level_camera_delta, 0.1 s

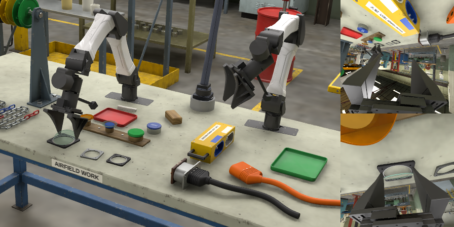R -306 855 1790, -19 90 -39, 89 -1 -46, 71. L 239 694 1760, -74 63 -23, 25 -5 -97, 75. Camera 876, 2 39 92, 100 -6 0

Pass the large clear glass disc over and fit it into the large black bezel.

R499497497499500500499 L500500500500500500500
